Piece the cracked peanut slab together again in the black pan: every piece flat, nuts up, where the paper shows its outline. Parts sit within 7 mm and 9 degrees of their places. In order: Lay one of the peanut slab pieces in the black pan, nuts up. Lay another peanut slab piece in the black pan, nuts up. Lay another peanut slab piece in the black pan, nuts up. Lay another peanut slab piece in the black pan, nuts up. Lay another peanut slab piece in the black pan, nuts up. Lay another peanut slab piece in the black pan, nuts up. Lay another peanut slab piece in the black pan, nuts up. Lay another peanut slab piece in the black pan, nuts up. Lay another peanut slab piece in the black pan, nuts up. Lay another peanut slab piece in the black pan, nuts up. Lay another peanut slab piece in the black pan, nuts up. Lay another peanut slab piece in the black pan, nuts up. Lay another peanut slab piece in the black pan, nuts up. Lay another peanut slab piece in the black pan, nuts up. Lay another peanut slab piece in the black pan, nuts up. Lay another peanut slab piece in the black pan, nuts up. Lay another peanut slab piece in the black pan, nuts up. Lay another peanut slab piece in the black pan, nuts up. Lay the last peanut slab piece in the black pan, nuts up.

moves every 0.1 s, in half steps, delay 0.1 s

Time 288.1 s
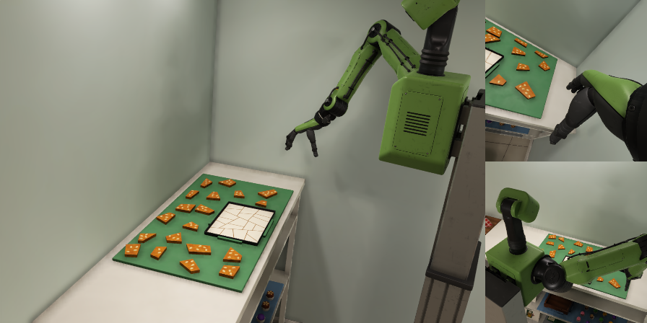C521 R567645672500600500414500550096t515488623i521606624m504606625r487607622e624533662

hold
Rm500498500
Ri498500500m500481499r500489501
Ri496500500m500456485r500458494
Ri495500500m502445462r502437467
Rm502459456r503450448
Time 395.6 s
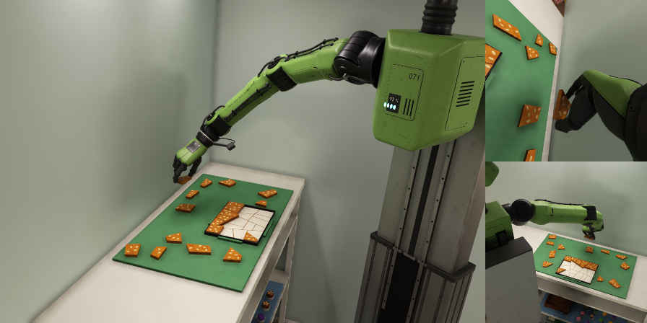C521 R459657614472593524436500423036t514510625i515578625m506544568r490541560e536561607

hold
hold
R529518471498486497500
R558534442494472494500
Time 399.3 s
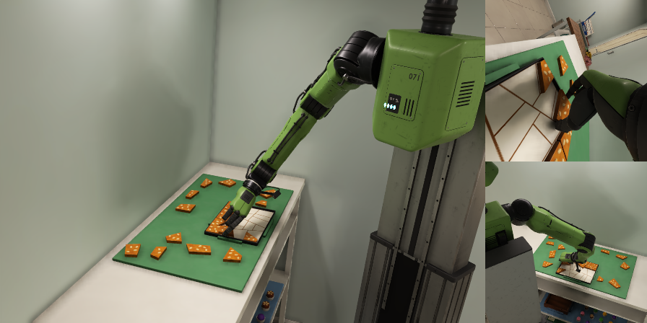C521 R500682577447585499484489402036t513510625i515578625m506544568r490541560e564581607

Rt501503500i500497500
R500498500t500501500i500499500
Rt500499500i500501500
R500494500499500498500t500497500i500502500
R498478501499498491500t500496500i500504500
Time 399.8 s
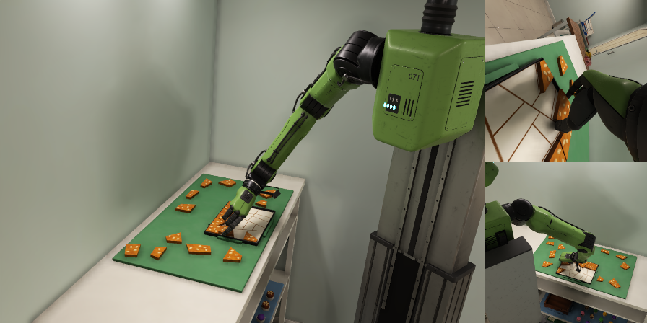C521 R500682577448585498484488402038t513508625i515579625m506544568r490541560e564581607

R497460502496494483500t500496500i500507500m500500501r500500501
R496452501495492477500t501499500m500500504r500499503
R496454501493492476500t501501500m500500505r500499504
R497472499496494483500m500500504r500499504
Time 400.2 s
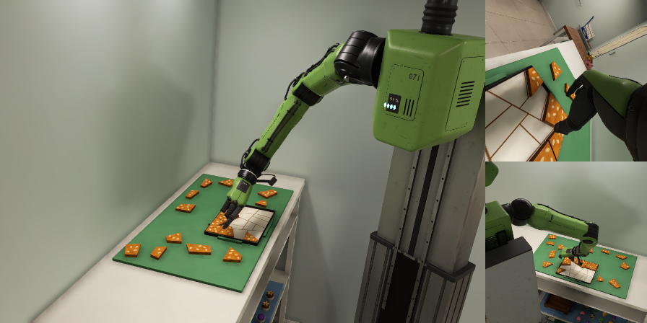C521 R500673577462592493487487402044t514506625i515586625m506543571r490540563e554569612

Rt501501500m500500503r500500503
R502498499
hold
hold
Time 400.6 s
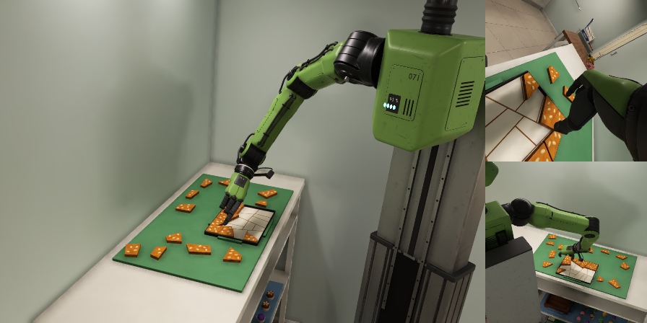C521 R500672577464593492488487402043t515507625i515586625m506543574r490540566e553567612

hold
hold
hold
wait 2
B500500499
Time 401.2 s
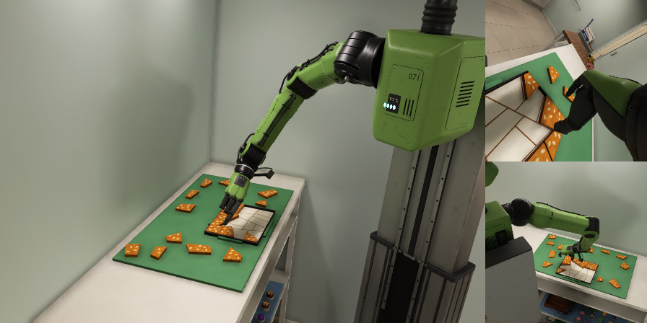C521 R500672577464593492488487402043t515507625i515586625m506543574r490540566e553567612

R500500500 B500500492
B500500479
R501500502 B500500464
R502500503 B500500451
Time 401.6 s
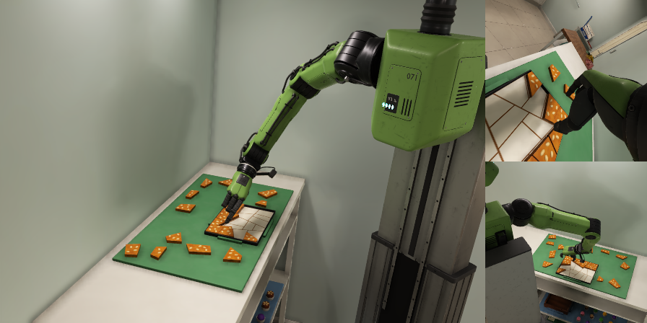C521 R504672583464593494482487402043t515507625i515586625m506543574r490540566e558567615

B500500440
B500500432
R503500500 B500500428
B500500428
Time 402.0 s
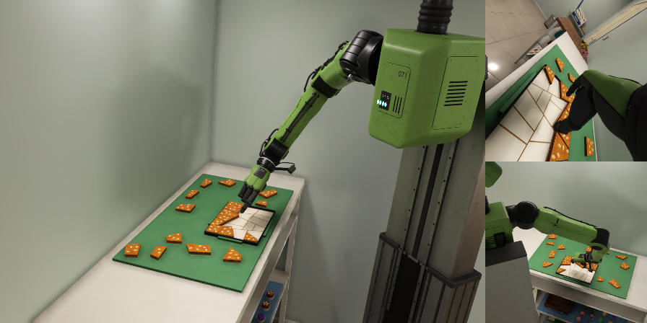C521 R520672604464593501463487408043t515507625i515586625m506543574r490540566e580567624

R500500500500502500500 B500500431
B500500435
B500500444
B500500456
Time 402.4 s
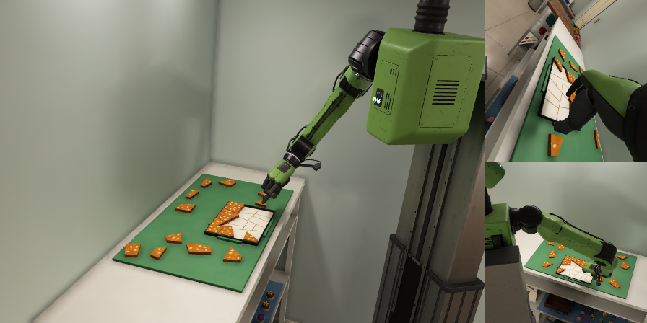C521 R540672621465593509446487417043t515507625i515586625m506543574r490540566e602567628

B500500470
R497498496 B500500484
hold
hold
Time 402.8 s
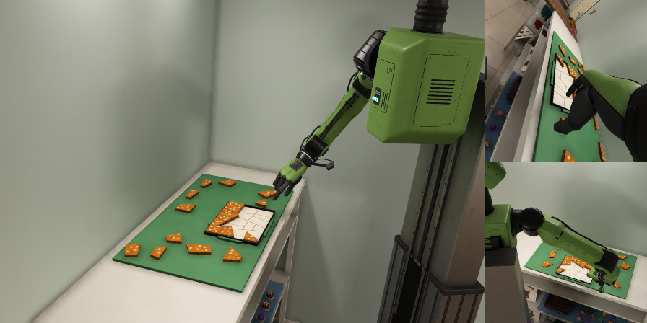C521 R546672624465593511441487421043t515507625i515586625m506543574r490540566e609567629

hold
hold
R497502496502500501500i500499500
R478508473514498507500t500502500i500498500
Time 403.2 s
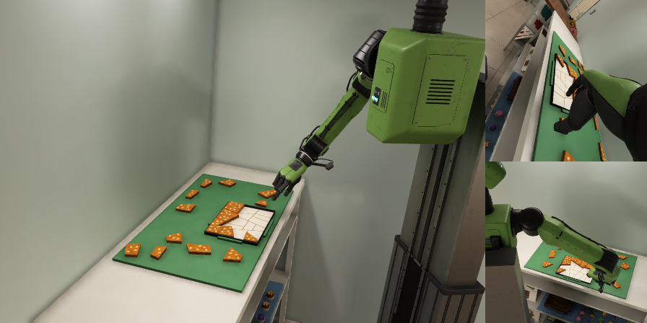C521 R546672624465593511441487420043t515507625i515586625m506543574r490540566e609567629

R459512449528494512500t500505500i500495500m500500498r500500498
R451510439536494514500t500501500i500498500m499500500r500500501
R451504439537494512500t500504500i500495500m500500499r500500499
R456498441536496509500t500499500i500502500m500500501r500500501
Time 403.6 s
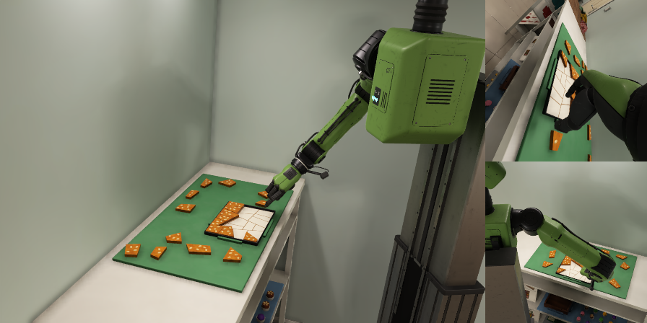C521 R536674613456584531445502417038t515510625i515582625m506543573r490540566e612574624

R459494445537496508500
R463494449536498505500
R468492454536500500500
R469490455534500495500
